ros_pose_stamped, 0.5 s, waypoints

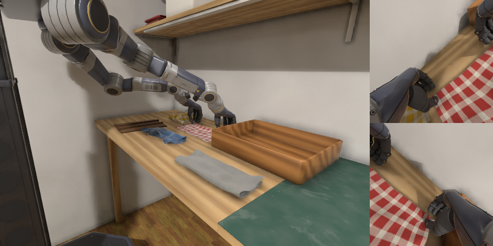R 671 -90 780, 7 1 -100, 99 12 7, 19, tips 15 30 124, 21 64 125, 4 63 125, -12 63 121, -27 65 109. L 674 125 781, 7 -1 -100, -99 12 -7, 20, tips 15 -29 124, 21 -65 125, 4 -64 125, -13 -63 122, -28 -65 109. Base. Camera 0 -721 1070, 56 78 -27, 82 -58 1
right_pose: {position: {x: 0.6712, y: -0.0903, z: 0.7803}, orientation: {x: 0.661, y: 0.749, z: 0.027, w: 0.025}}
right_gripper: {position: 0.0187}
right_thumb: {thumb_x: 0.0151, thumb_y: 0.0299, thumb_z: 0.1236}
right_index: {index_x: 0.0208, index_y: 0.0639, index_z: 0.1247}
right_middle: {middle_x: 0.0038, middle_y: 0.0632, middle_z: 0.1251}
right_ring: {ring_x: -0.0125, ring_y: 0.0627, ring_z: 0.1215}
right_little: {little_x: -0.0274, little_y: 0.0646, little_z: 0.1093}
left_pose: {position: {x: 0.6743, y: 0.1249, z: 0.7814}, orientation: {x: -0.663, y: 0.748, z: -0.028, w: 0.022}}
left_gripper: {position: 0.0203}
left_thumb: {thumb_x: 0.0151, thumb_y: -0.0290, thumb_z: 0.1243}
left_index: {index_x: 0.0208, index_y: -0.0648, index_z: 0.1248}
left_middle: {middle_x: 0.0039, middle_y: -0.0638, middle_z: 0.1251}
left_ring: {ring_x: -0.0125, ring_y: -0.0634, ring_z: 0.1216}
left_little: {little_x: -0.0277, little_y: -0.0649, little_z: 0.1092}
base: {forward: 0.0000, left: 0.0000, turn_left: 0.000}

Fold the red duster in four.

right_pose: {position: {x: 0.6854, y: -0.0894, z: 0.7875}, orientation: {x: 0.659, y: 0.749, z: 0.050, w: 0.044}}
right_gripper: {position: 0.0348}
right_thumb: {thumb_x: 0.0151, thumb_y: 0.0220, thumb_z: 0.1241}
right_index: {index_x: 0.0209, index_y: 0.0713, index_z: 0.1254}
right_middle: {middle_x: 0.0037, middle_y: 0.0723, middle_z: 0.1250}
right_ring: {ring_x: -0.0125, ring_y: 0.0719, ring_z: 0.1215}
right_little: {little_x: -0.0272, little_y: 0.0746, little_z: 0.1093}
left_pose: {position: {x: 0.6887, y: 0.1241, z: 0.7891}, orientation: {x: -0.662, y: 0.747, z: -0.050, w: 0.045}}
left_gripper: {position: 0.0351}
left_thumb: {thumb_x: 0.0150, thumb_y: -0.0213, thumb_z: 0.1243}
left_index: {index_x: 0.0206, index_y: -0.0715, index_z: 0.1249}
left_middle: {middle_x: 0.0039, middle_y: -0.0717, middle_z: 0.1252}
left_ring: {ring_x: -0.0125, ring_y: -0.0722, ring_z: 0.1220}
left_little: {little_x: -0.0277, little_y: -0.0741, little_z: 0.1091}
base: {forward: -0.0002, left: -0.0002, turn_left: 0.000}
